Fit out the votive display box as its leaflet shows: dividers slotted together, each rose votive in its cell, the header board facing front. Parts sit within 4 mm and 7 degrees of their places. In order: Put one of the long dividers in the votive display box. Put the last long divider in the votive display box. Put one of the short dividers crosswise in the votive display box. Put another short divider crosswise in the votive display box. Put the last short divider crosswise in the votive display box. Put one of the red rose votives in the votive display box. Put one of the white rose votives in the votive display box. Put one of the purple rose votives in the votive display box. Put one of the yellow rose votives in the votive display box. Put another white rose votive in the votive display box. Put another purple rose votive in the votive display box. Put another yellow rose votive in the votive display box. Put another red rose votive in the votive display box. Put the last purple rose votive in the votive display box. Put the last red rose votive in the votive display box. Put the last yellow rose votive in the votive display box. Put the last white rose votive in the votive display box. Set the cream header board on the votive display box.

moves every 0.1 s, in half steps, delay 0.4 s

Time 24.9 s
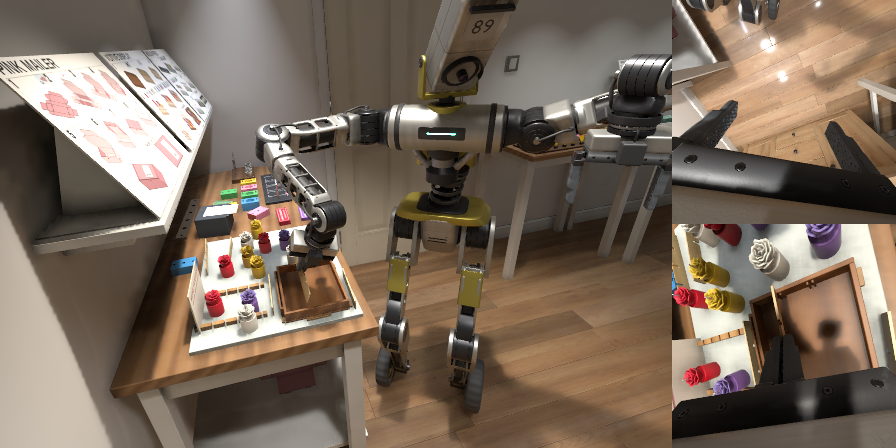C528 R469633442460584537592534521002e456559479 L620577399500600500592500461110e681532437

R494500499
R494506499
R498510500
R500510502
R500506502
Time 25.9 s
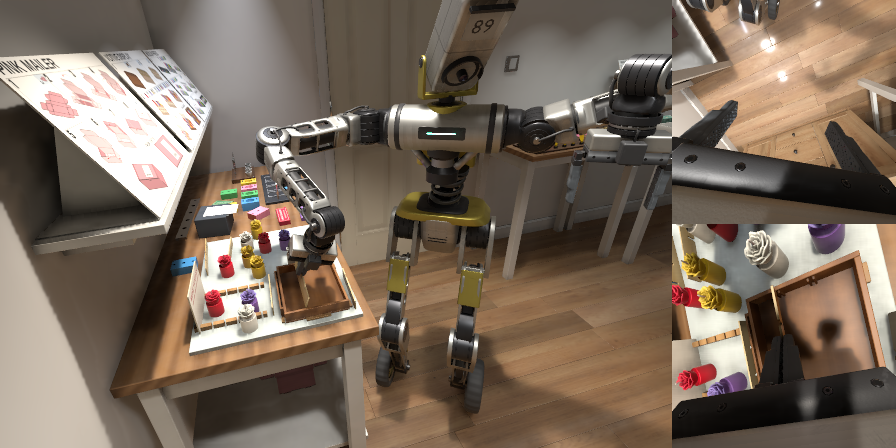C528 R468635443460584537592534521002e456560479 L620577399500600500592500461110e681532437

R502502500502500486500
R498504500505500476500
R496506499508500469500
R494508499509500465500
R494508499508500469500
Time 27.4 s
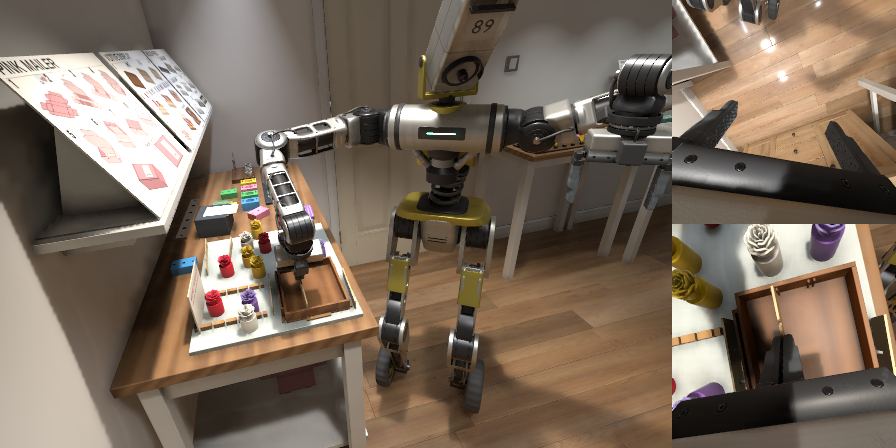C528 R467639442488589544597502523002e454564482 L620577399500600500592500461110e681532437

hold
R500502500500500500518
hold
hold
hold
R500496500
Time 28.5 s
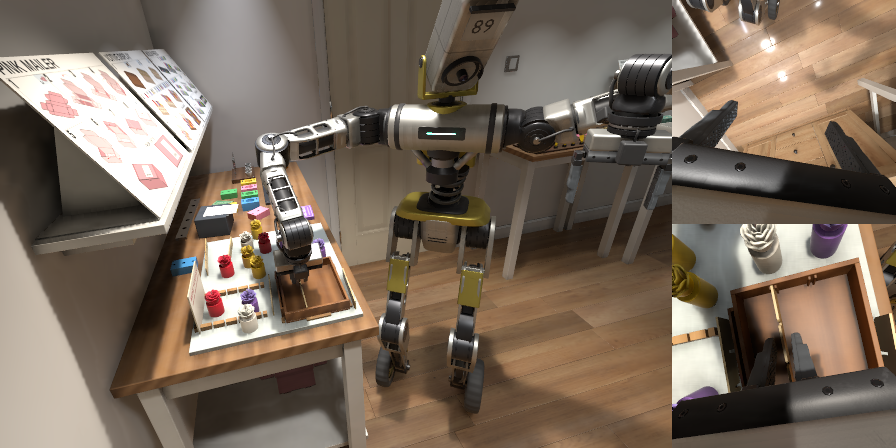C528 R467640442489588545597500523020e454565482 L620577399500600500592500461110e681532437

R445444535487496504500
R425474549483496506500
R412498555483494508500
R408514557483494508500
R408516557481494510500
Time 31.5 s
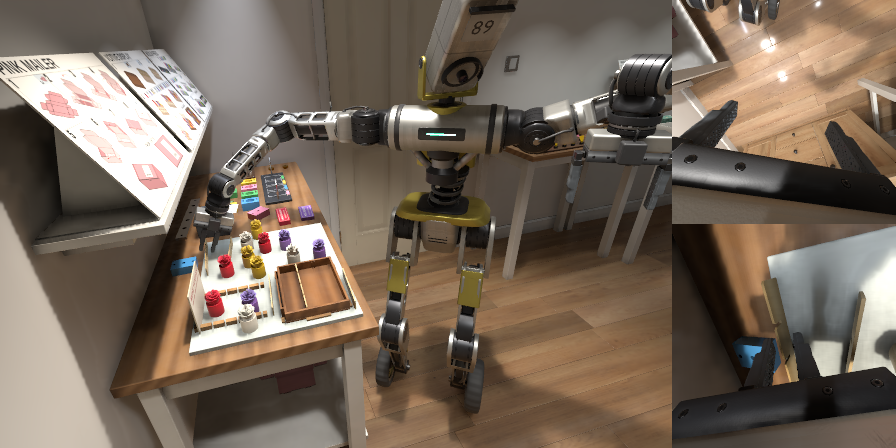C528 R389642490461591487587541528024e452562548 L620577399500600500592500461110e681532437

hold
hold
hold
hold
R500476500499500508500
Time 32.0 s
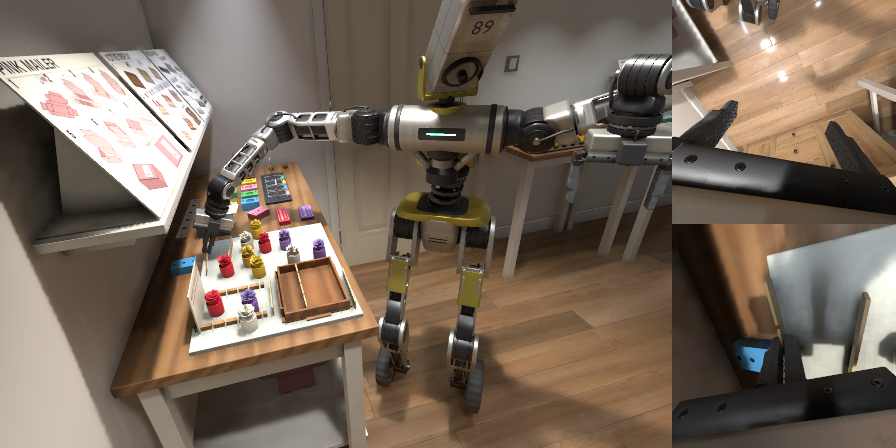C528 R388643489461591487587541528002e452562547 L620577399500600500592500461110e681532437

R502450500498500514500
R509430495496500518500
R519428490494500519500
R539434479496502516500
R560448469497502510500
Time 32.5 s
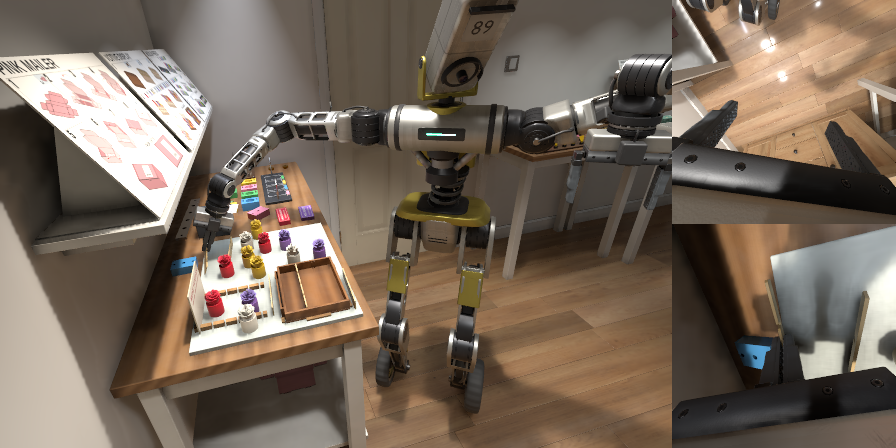C528 R388640490458590487585544528002e452562548 L620577399500600500592500461110e681532437

R582468460498502502500
R594486456501502496500e497504492
R601496450501502492500e488506480
R601500448501502490500
R601500450501502490500
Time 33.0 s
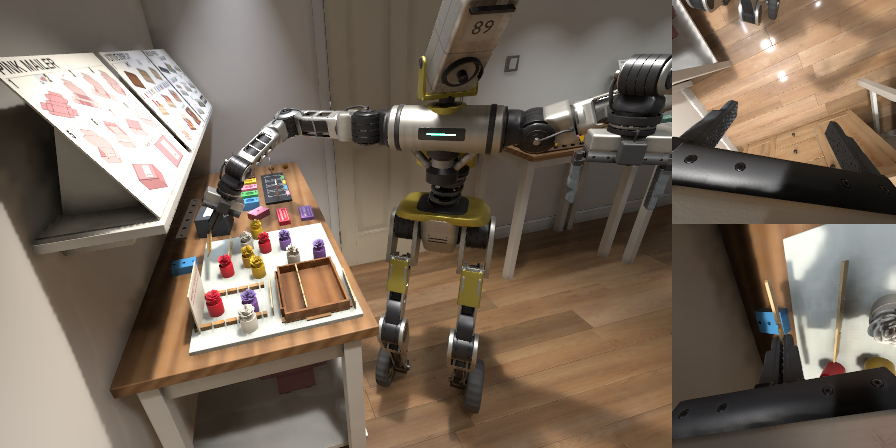C528 R399623484447583484579556525002e457562557 L620577399500600500592500461110e681532437

R601498450501502490500
R601498450501502490500
R601498450501502490500
R601498450501502490500
R601498450501502490500
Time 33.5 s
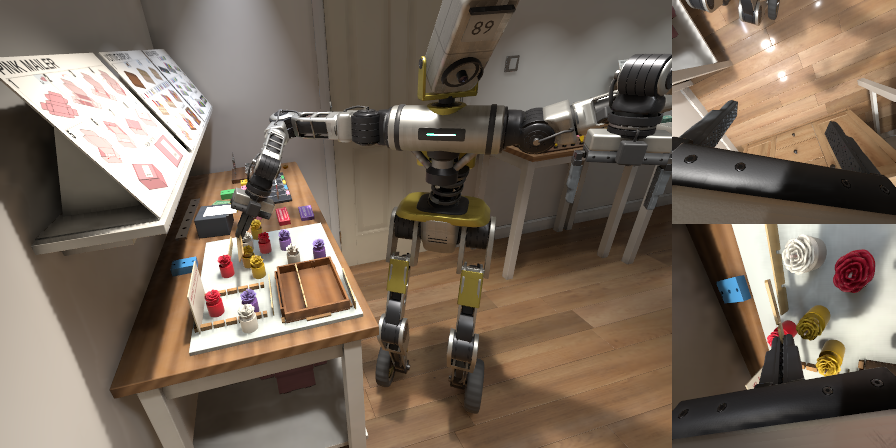C528 R425622471452587485583550524002e454562552 L620577399500600500592500461110e681532437

R601498450501502490500e480490405 Le500498500
R601498450501502490500
R601500450501502490500
R599510452501502490500
R582532458501502492500
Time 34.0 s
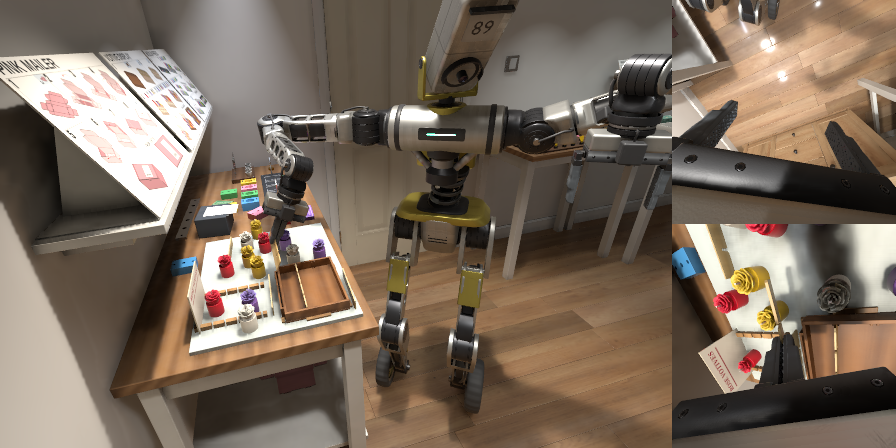C528 R452621458459590487588543523002e447562533 L620577399500600500592500461110e681532437

R560554469501502494500
R534562484501500496500e510522455
R513552494e505516480
R502530498e501510496
Re500504500
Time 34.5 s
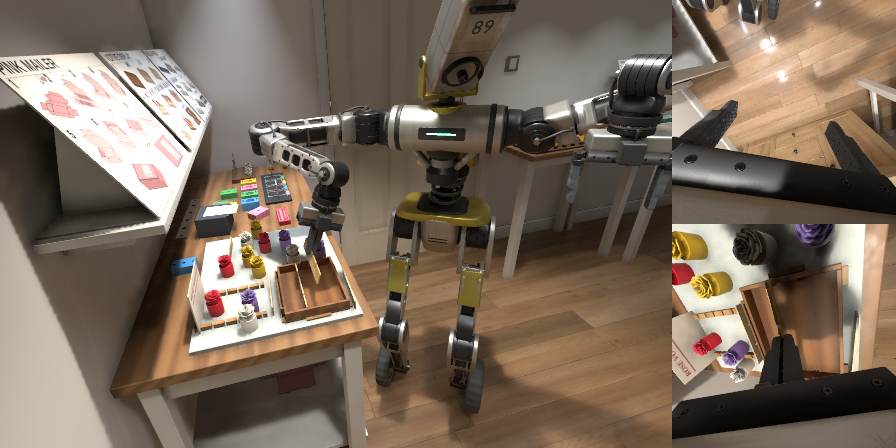C528 R477626446466593489591536521002e446561506 L620577399500600500592500461110e681532437

hold
hold
R500506502
R500512502500502498500
R498510504
R498506504
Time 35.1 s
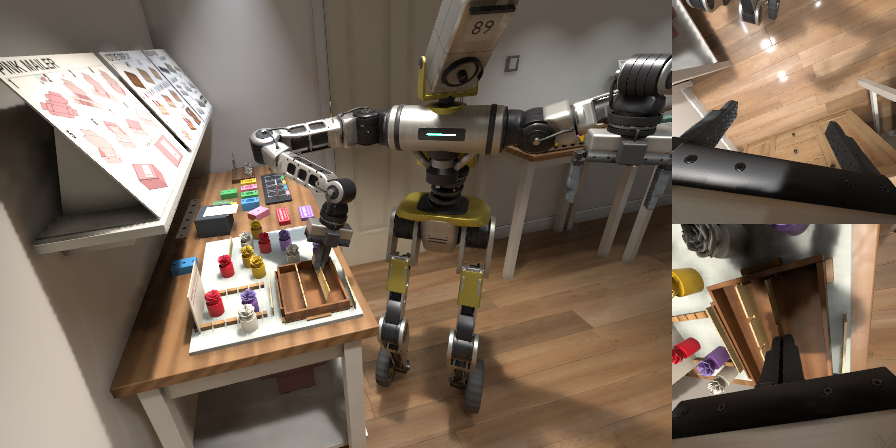C528 R480635444467594489591535522002e448565499 L620577399500600500592500461110e681532437

R500504502502500500500
R502506500504500501500
R504506499
R506504501
R504502501501500494500
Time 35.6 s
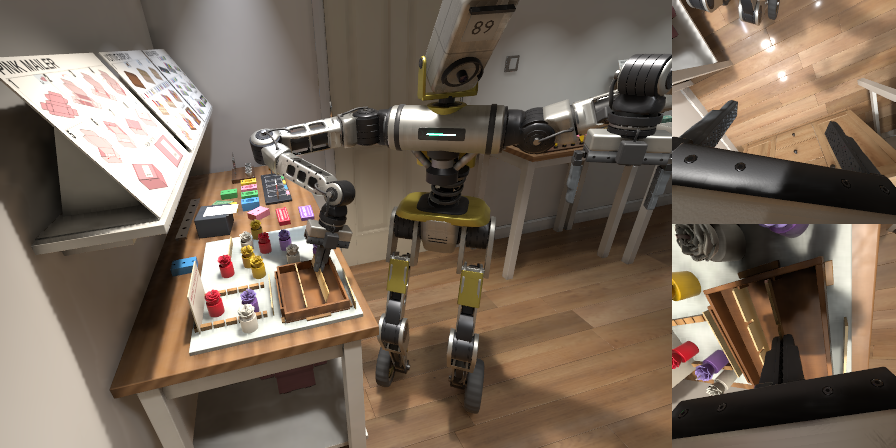C528 R479636445468594490592534521002e448566500 L620577399500600500592500461110e681532437

R502502500504500486500
R500504500507500477500
R498506500508500469500
R496508499509500465500
R496508499506500467500
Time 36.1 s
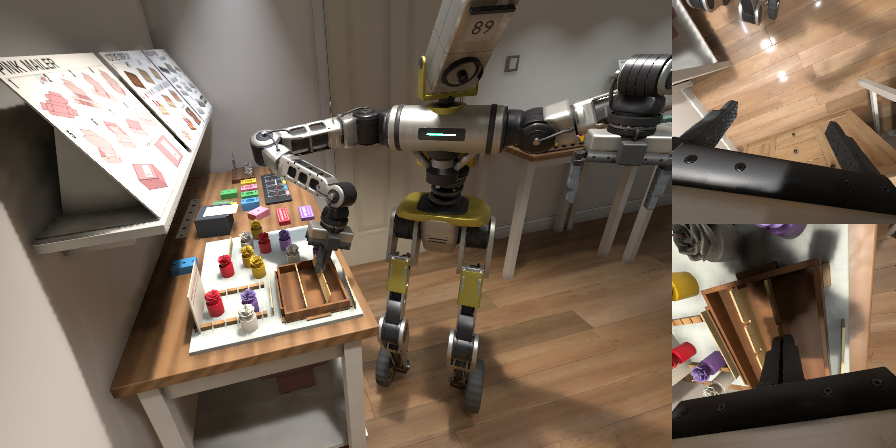C528 R480637445468594492592533522002e448566498 L620577399500600500592500461110e681532437

R498506500503500480500
hold
hold
hold
R498508500501500496500
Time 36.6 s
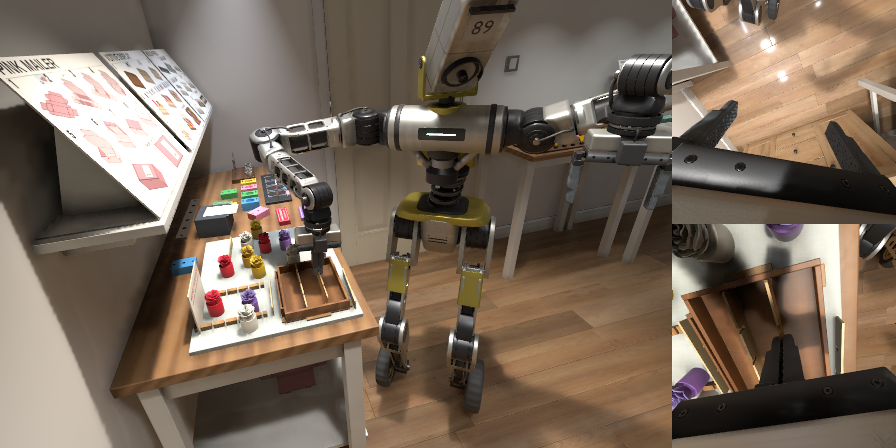C528 R479638445494600499597506523002e446566506 L620577399500600500592500461110e681532437

R498516500503500494500
R498518500503500494500
R500512500
R500504500
hold
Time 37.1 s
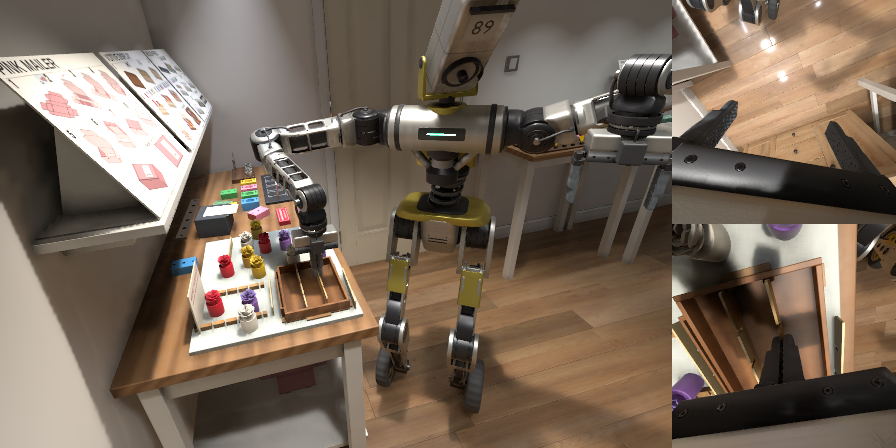C528 R479640445499600499597501523002e446566507 L620577399500600500592500461110e681532437

hold
R500500500500500500518
hold
hold
hold
R500488500
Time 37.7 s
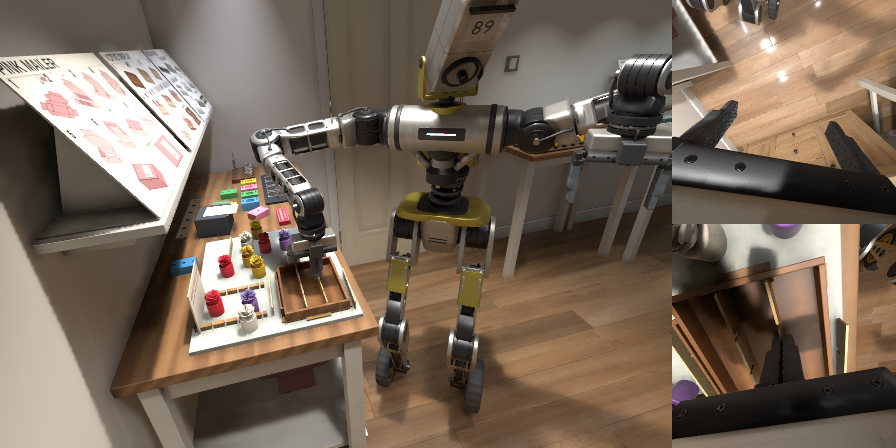C528 R479642445500600500597499524002e446567506 L620577399500600500592500461110e681532437

R500466500
R489450495
R468448486
R441468474500502500492e497482506
R418496465e501490494
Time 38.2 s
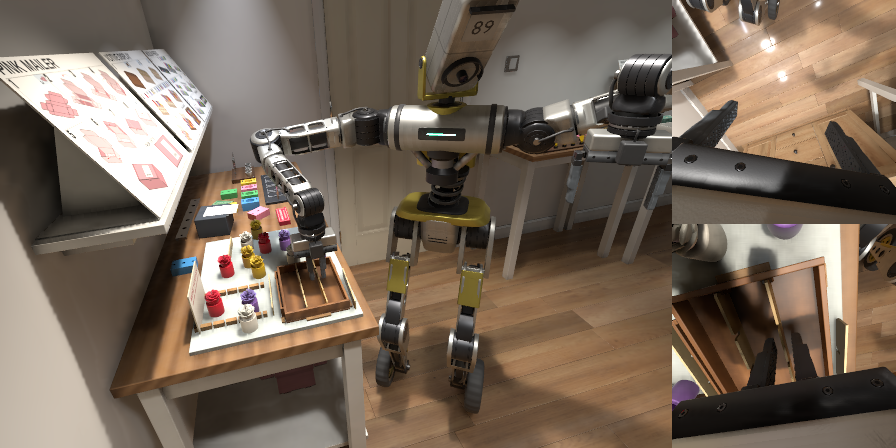C528 R479641445500600500597499524020e446567507 L620577399500600500592500461110e681532437

R408516460
R408522460
R420522466500502502500
R439516474
R462510483
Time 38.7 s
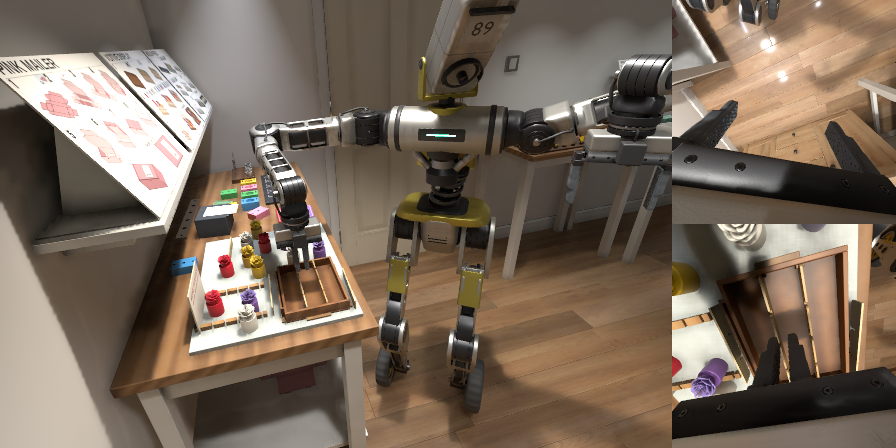C528 R467632440501600500597499523012e446563508 L620577399500600500592500461110e681532437

hold
hold
hold
hold
R500514500
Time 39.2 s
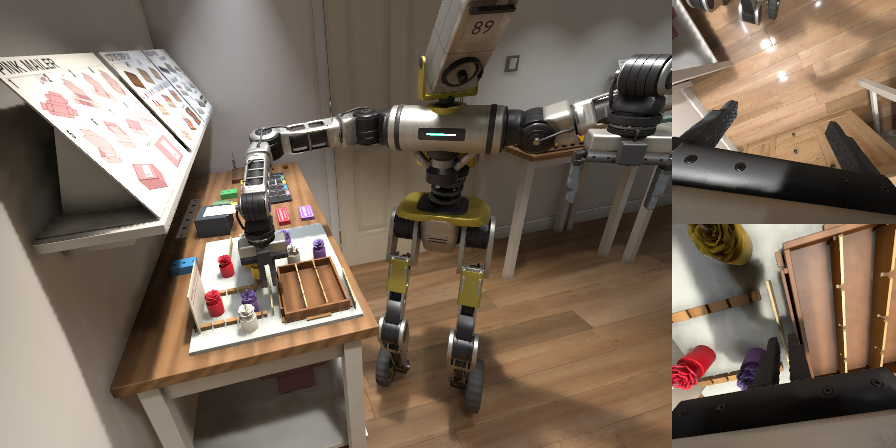C528 R449636432500600500598500522012e447565502 L620577399500600500592500461110e681532437

R500528500
R500534502
R500530500
R500520500
hold
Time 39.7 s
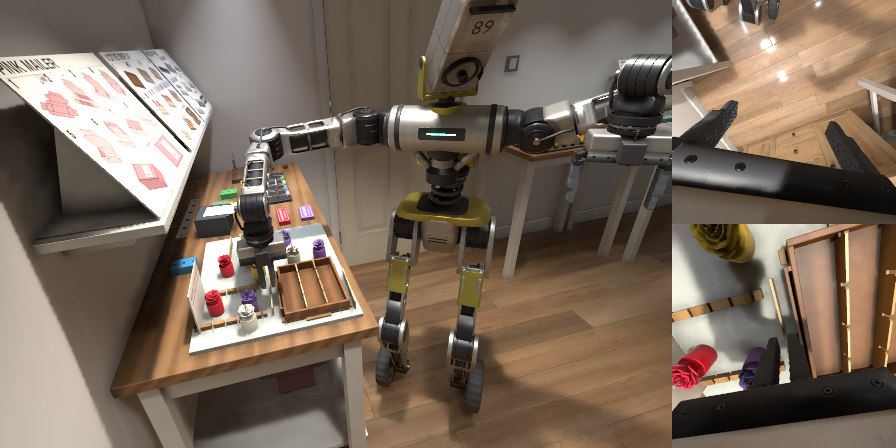C528 R449637432500600500598500522012e447565502 L620577399500600500592500461110e681532437

hold
R500500500500500500488
hold
hold
hold
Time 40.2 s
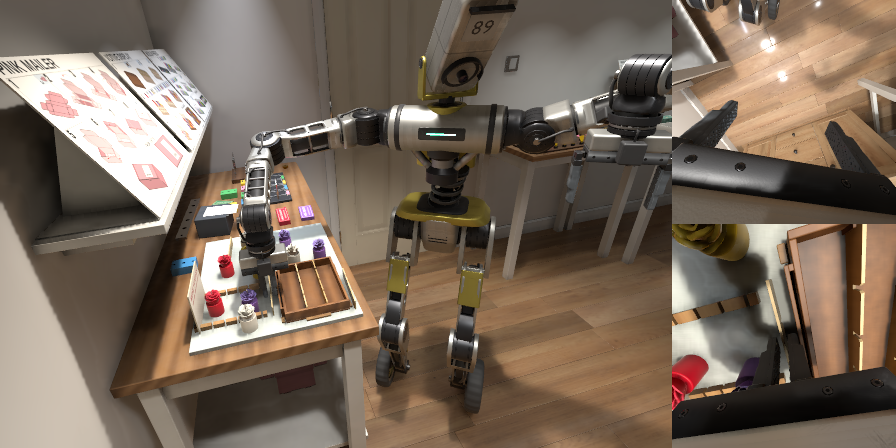C528 R449644432500600500598500522012e447568501 L620577399500600500592500461110e681532437

hold
hold
R500478502
R500454502
R504440499500506500500
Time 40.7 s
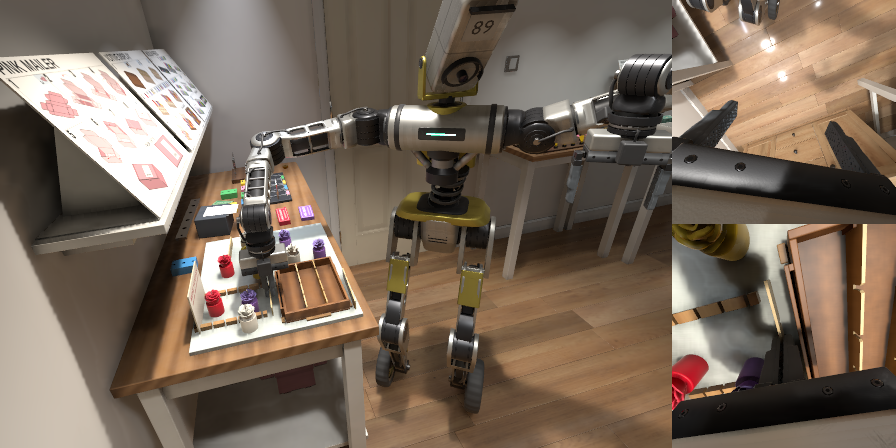C528 R449644432500600500598500522002e447568501 L620577399500600500592500461110e681532437

R508442497500512500500e498474504
R515462496500524500500
R521486497500532500500
R523498495500536500500
R523500493500536500500
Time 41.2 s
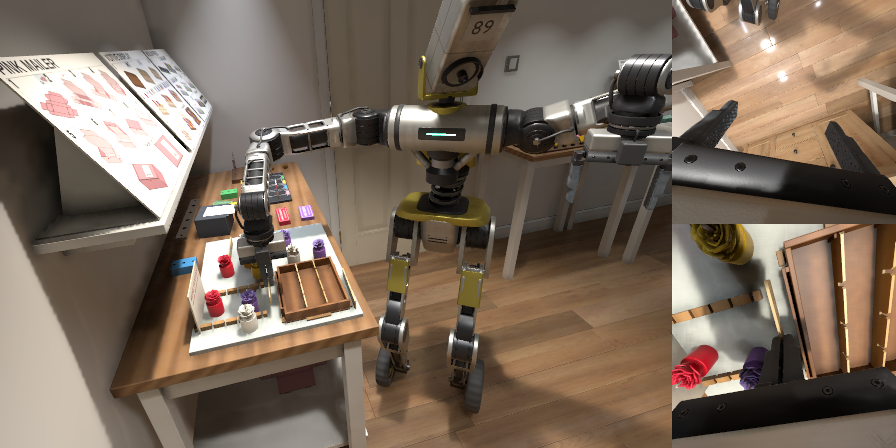C528 R449634432500600500598500519002e447565503 L620577399500600500592500461110e681532437

R523500493500536500500
R525500495500536500500
R523500495498536502500
R523500495498536502500
R523500495500536500500
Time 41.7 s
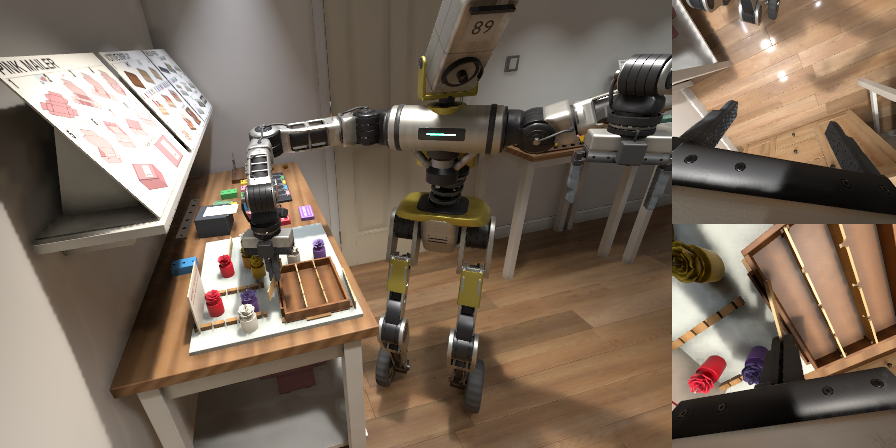C528 R455631431499600500599501489002e447563502 L620577399500600500592500461110e681532437

R523500495500536500500
R523500495500536500500
R523500495500536500500e504496486
R523498495498538500500e504496486
R523500495498538500500e501496492
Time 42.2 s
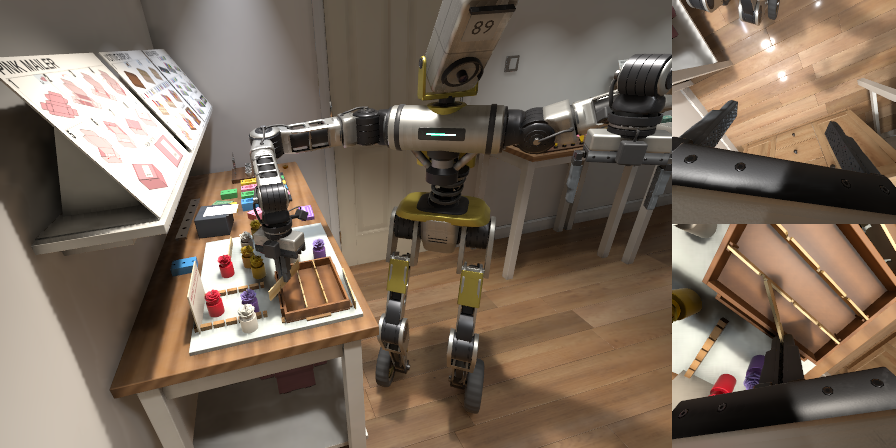C528 R461631429498600499590501457002e447564500 L620577399500600500592500461110e681532437

R523500495498536500500
R523498495500536500500
R523496495500536500500
R523500495500536502500
R523500495498536502500
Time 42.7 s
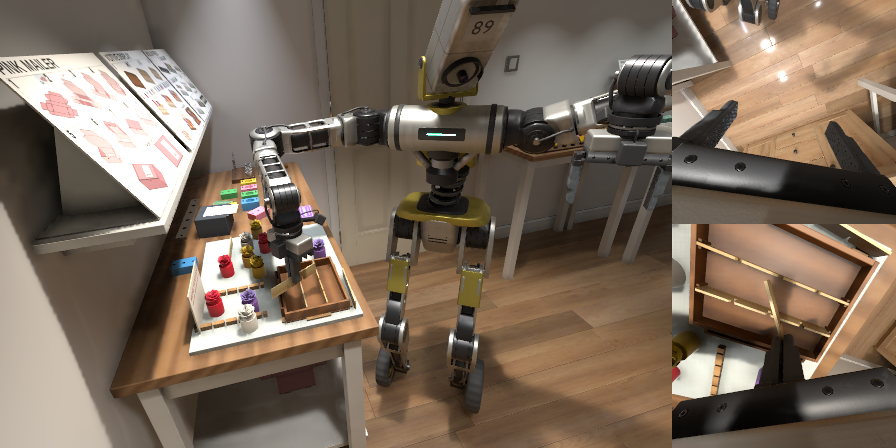C528 R467631428498600499571501430002e448563497 L620577399500600500592500461110e681532437

R525500495498536500500
R523500495498536500500
R521502495500532500500
R515512496500524500500
R508520499500514500500
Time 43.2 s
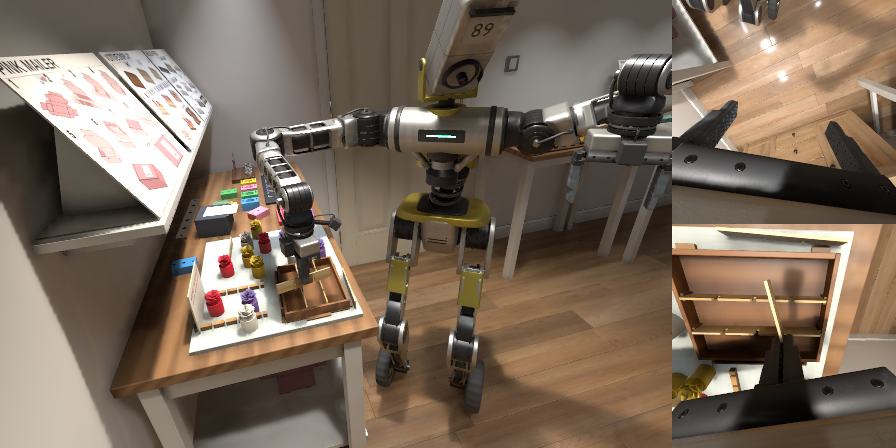C528 R473630427497600499544501410002e449563494 L620577399500600500592500461110e681533437

R504516501
hold
hold
hold
R498512500e502494498 Le502492498
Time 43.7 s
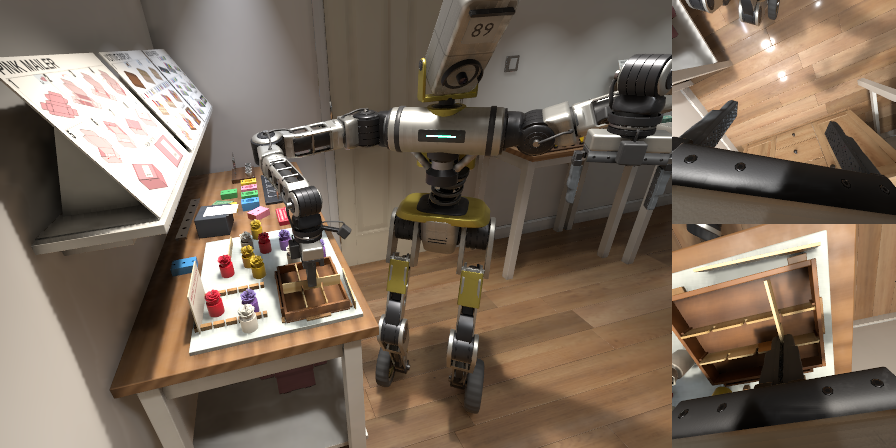C528 R477633426497600499523500403002e450565491 L620577399500600500592500461110e681533437

R498522500
R502520498498500500500
R504514501
R502510500500500498500
R498512500501500496500
R498508500501500496500
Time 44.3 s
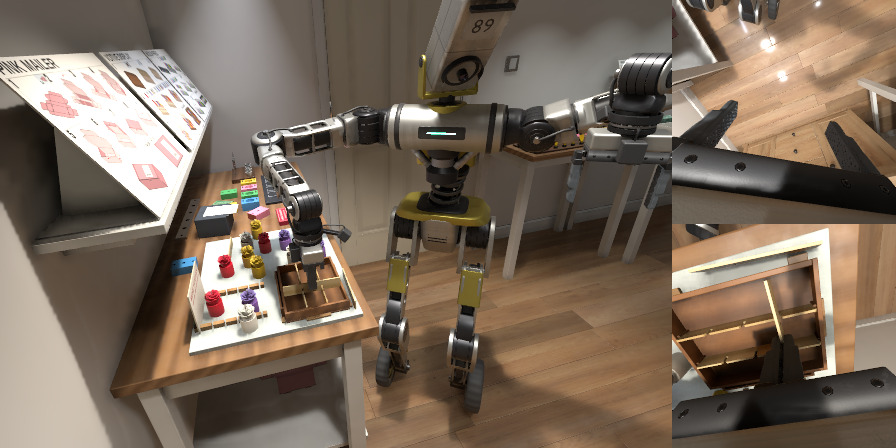C528 R477635426497600499524500403002e450565490 L620577399500600500592500461110e681532437

hold
hold
R500512500
R500522500500500498500
R500522500
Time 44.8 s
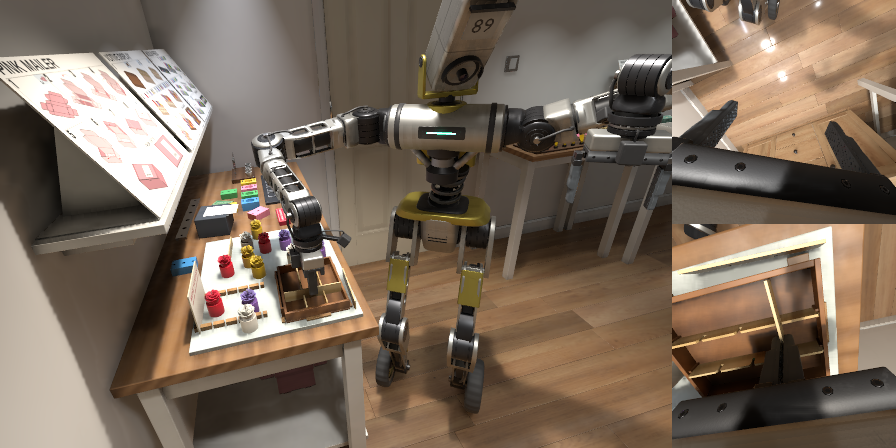C528 R477639426499600499524499403002e450566491 L620577399500600500592500461110e681532437

R500512500
R500506500
hold
hold
R500502500500500500518
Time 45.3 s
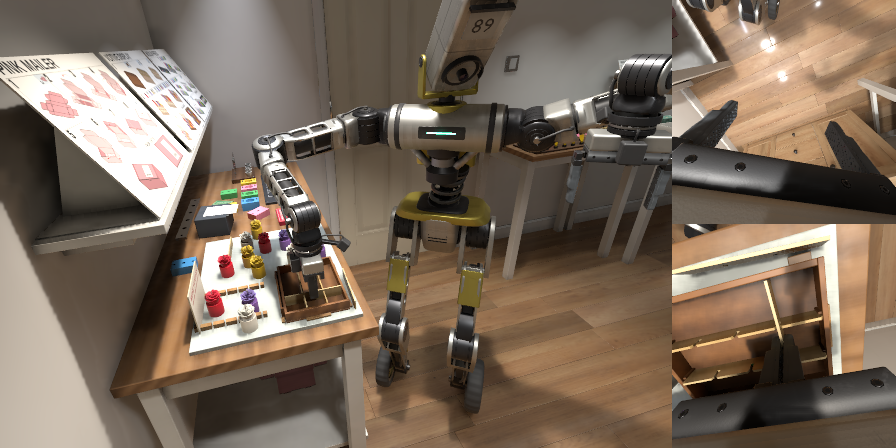C528 R477642426500600499523499403002e451568490 L620577399500600500592500461110e681532437

hold
hold
hold
R500488500
R500466500
R498442502500498500500
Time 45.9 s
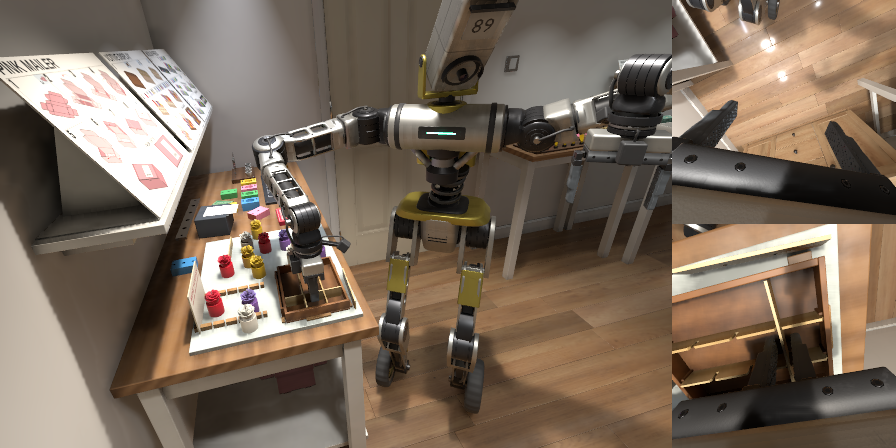C528 R477643426500600499523499403020e451568490 L620577399500600500592500461110e681532437

R493426507500496500500
R479434522500488502504
R460458541501476504500
R449480556501468504500
R442492559501464506500e485490569
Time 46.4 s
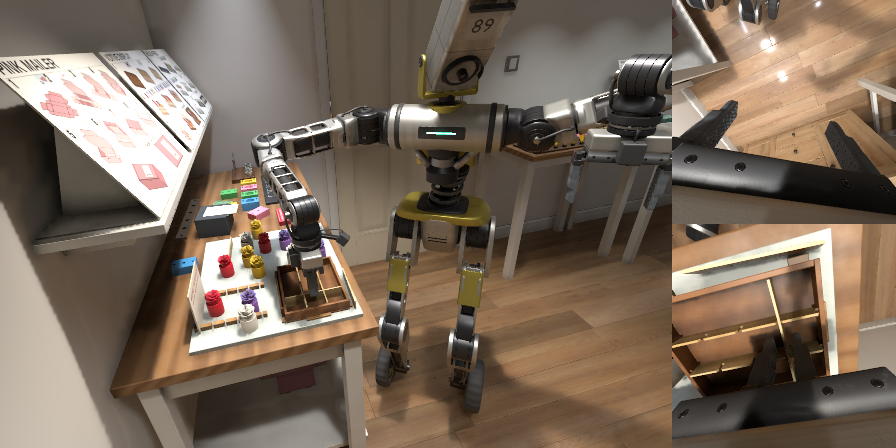C528 R477636426500600499524499403020e450566491 L620577399500600500592500461110e681532437

R442496559499464506500e489490571
R442498559501464504500e491490573
R442498561501464504500
R442498561501464506500
R442498561503464506500
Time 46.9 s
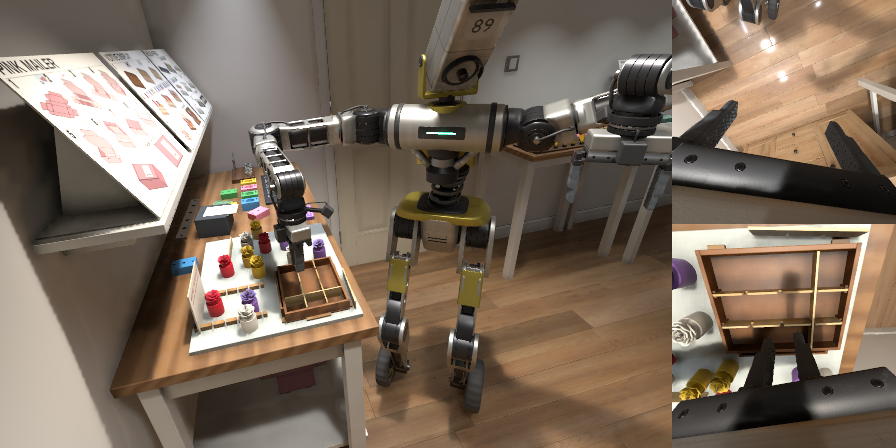C528 R467626437497600499545501411024e446561505 L620577399500600500592500461110e681532437

R442498559503464506500
R442498559503464506500
R442498561503464506500
R444496561503464504500
R444496559503464504500
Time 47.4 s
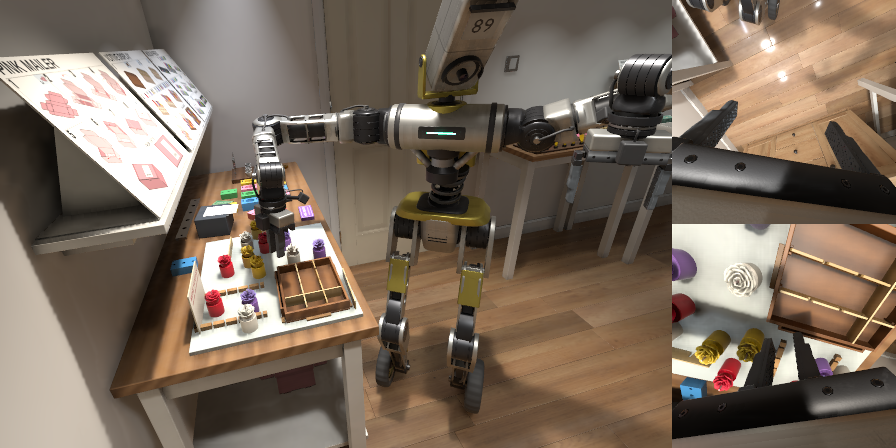C528 R451625453492600498571504430024e446560525 L620577399500600500592500461110e681532437

R442498559503464506500
R442498559505466507500
R442496561505466507500
R442496559505464507500
R442498559505464507500
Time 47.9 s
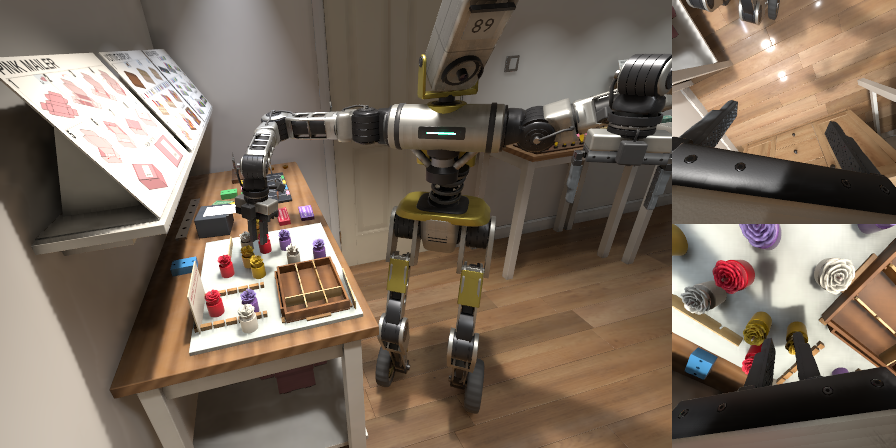C528 R436624469488599497590509457024e450560542 L620577399500600500592500461110e681532437

R442498559505464507500e520504537
R442498561505464507500e520506533
R442498561505464507500e519504529 Le500502498
R451516550505470507500e514500518
R467550534503480504500e504500502
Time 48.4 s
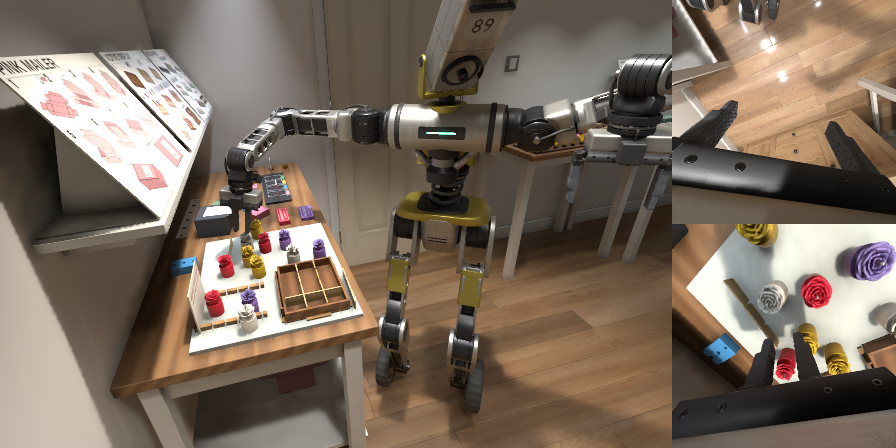C528 R421624485484599497598516488024e455560554 L620577399500600500592500461110e681532437

R484566518504490502500
R493558505
R500538500
R500518500500500500500
hold
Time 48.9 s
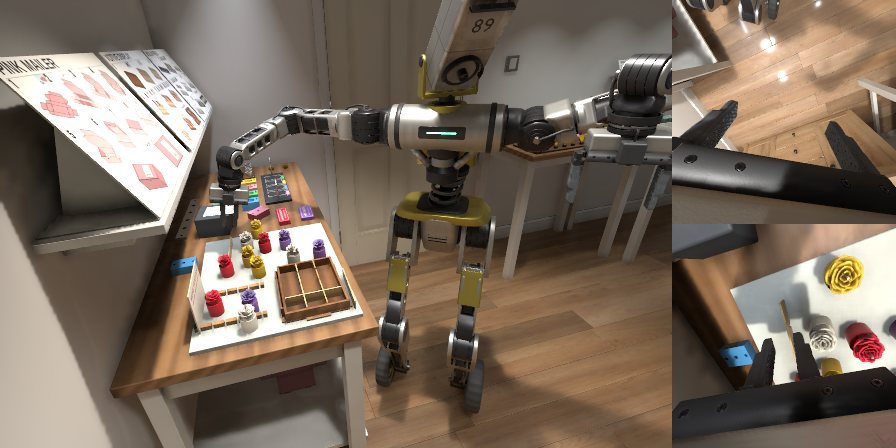C528 R408628499480598496597521516024e459561560 L620577399500600500592500461110e681532437

hold
hold
R498514498
R494528497500498500500
R494532499
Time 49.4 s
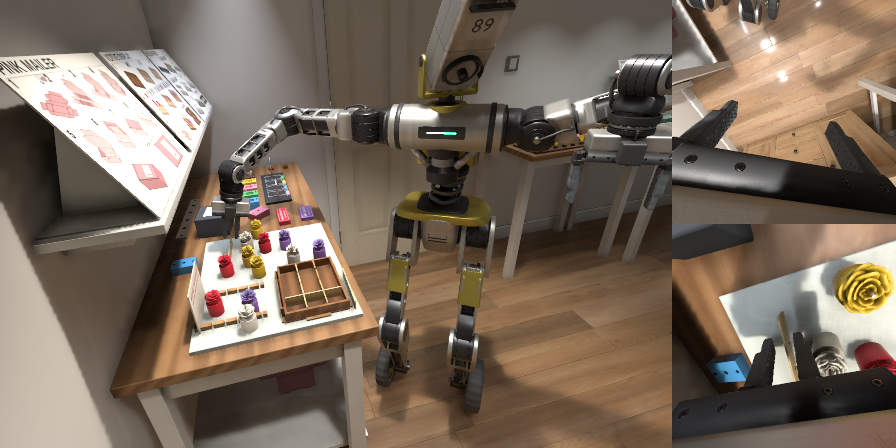C528 R407637500480598496596521518024e458560558 L620577399500600500592500461110e681532437

R494528499
R496518499
hold
R500500500
R500500498500500500476
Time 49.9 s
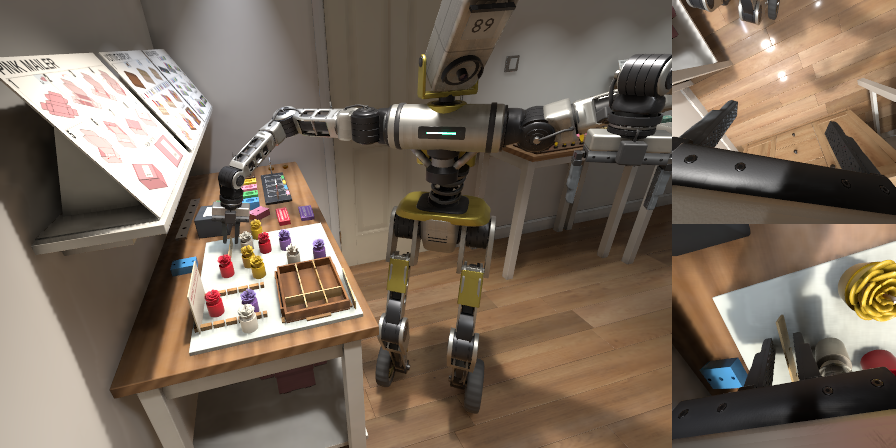C528 R406642499480598496596521519024e456560556 L620577399500600500592500461110e681532437

R500500500
hold
hold
hold
hold
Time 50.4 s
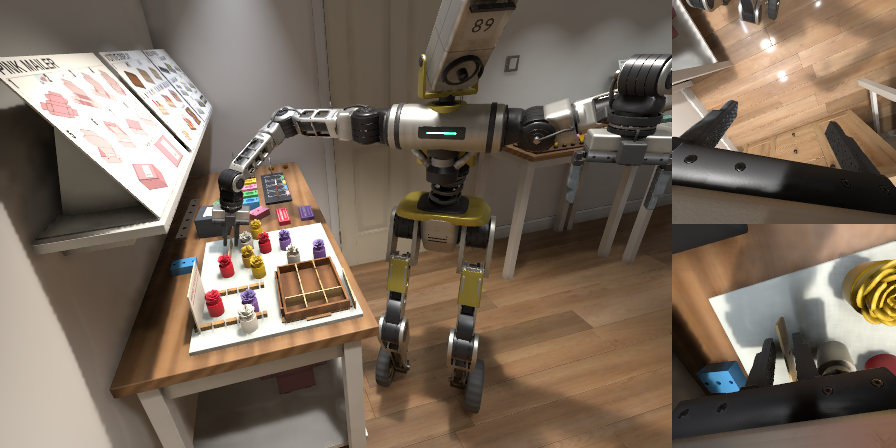C528 R405644499480598496596521519007e456561554 L620577399500600500592500461110e681532437

R500478500
R500454500
R502434498
R504428497498502500500
R513430492498508500500e512506514
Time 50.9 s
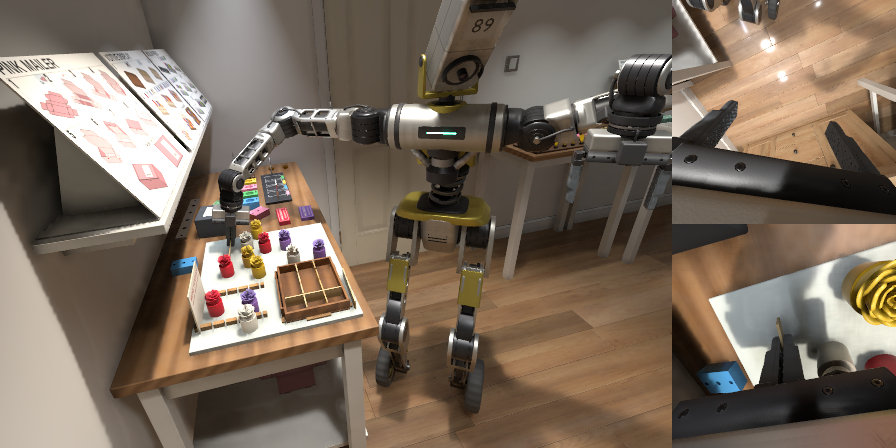C528 R405643499480598496596521519002e456561554 L620577399500600500592500461110e681532437

R524436483498514498500
R540454469497522496500
R556474459495530493500
R563492452495534495500
R565502452495534495500
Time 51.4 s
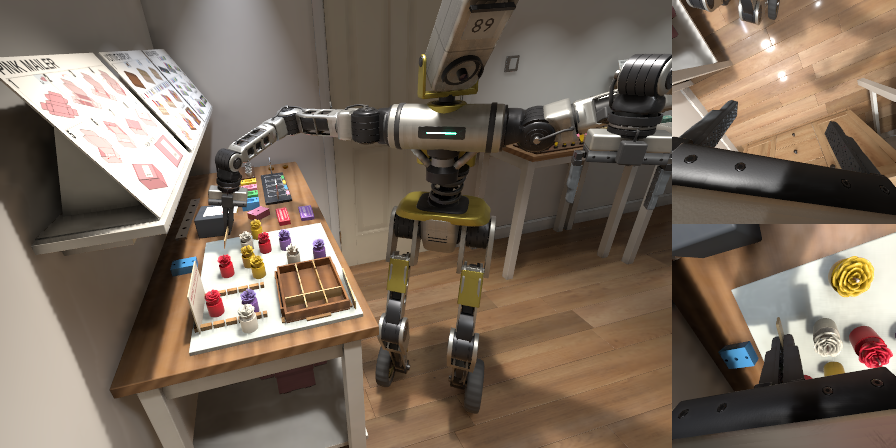C528 R407626498479598496597521515002e458560559 L620577399500600500592500461110e681532437

R565506452495534493500
R565508452495536493500
R567508452495536493500
R567506452495536493500
R565506452495536495500
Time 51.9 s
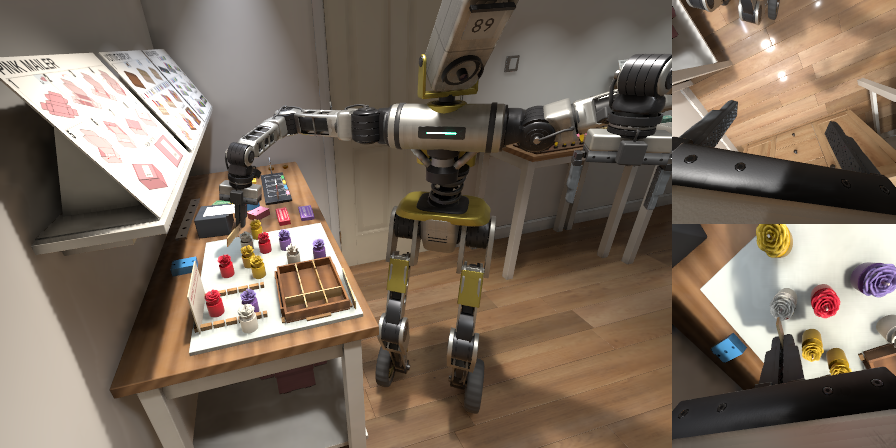C528 R423621486483598497598517487002e457560556 L620577399500600500592500461110e681532437

R565506452495536495500
R565506452497536494500
R565506452497538494500
R565506452497538494500
R565506452495536495500
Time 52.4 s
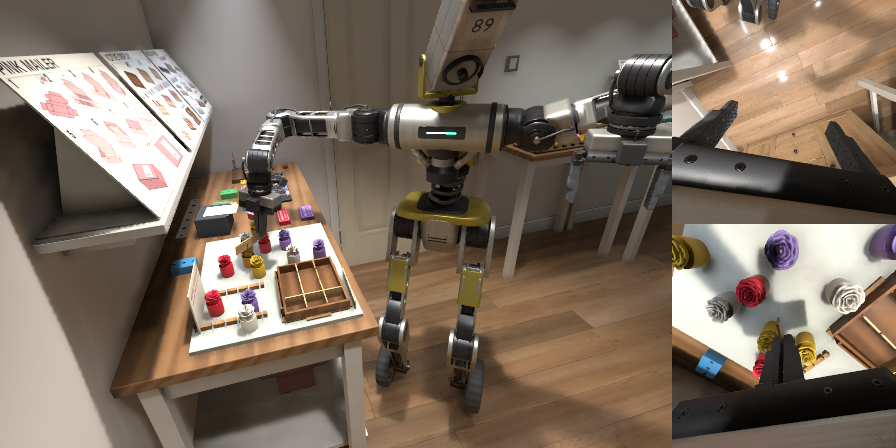C528 R440623474486599497589511455002e452560548 L620577399500600500592500461110e681532437

R565506452497536496500e486498436
R565506452497536496500e489496430
R565506450497536494500e491498426
R565508452497536494500
R565506452499536496500
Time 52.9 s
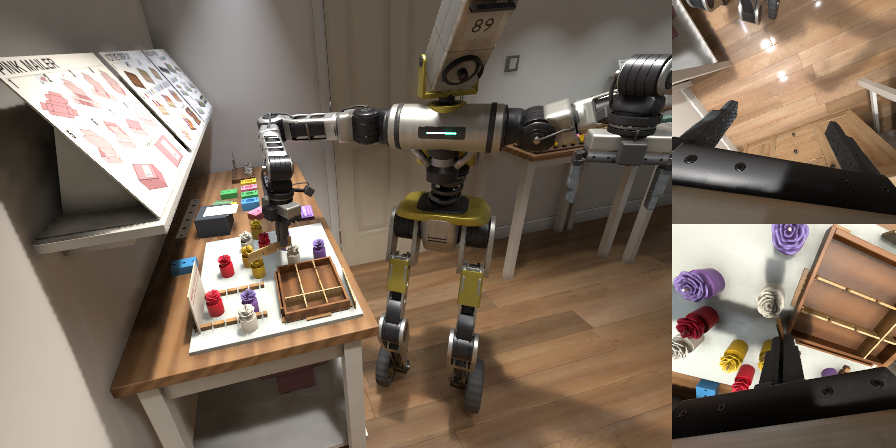C528 R457625461490599498569505428002e447561533 L620577399500600500592500461110e681532437

R564506454499536496500
R562510453499536496500
R558518457499532496500
R538530471499522496500
R518536486498510498500e505508478
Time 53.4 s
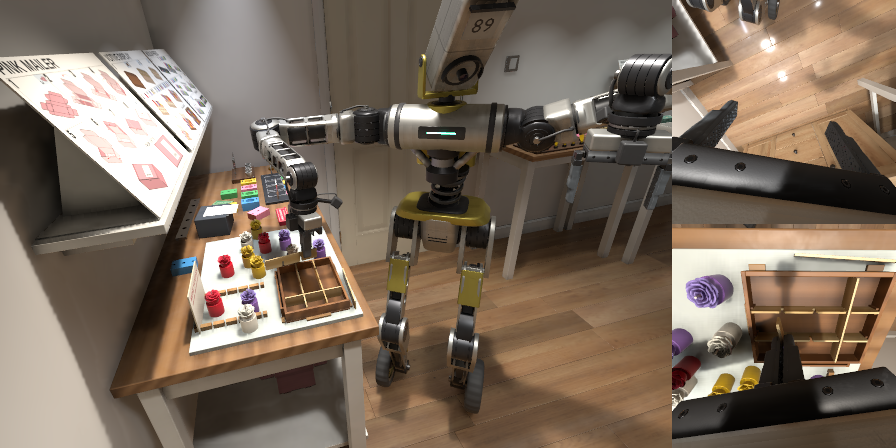C528 R474627448494600499543502410002e445561514 L620577399500600500592500461110e681532437

R504526499
hold
hold
R500500500
R500502500
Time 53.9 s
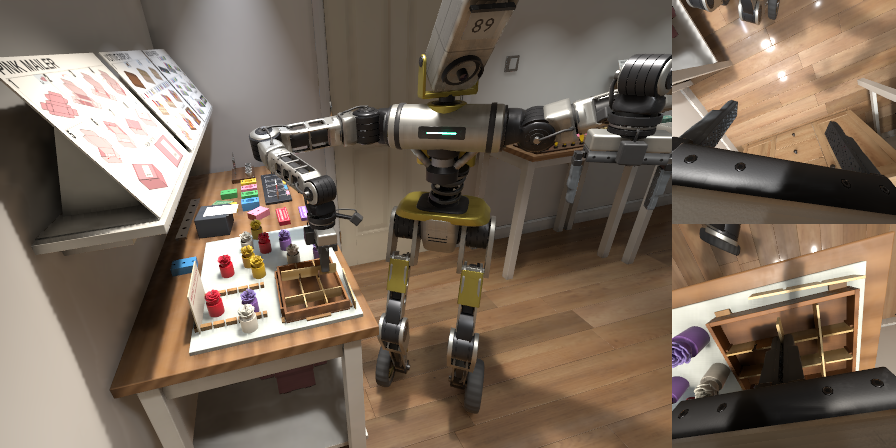C528 R485633440497600499524500403002e447564500 L620577399500600500592500461110e681532437

R498512500
R498522500500502500500
R500520500
R502512502
R500510500500500498500
R500510500503500494500
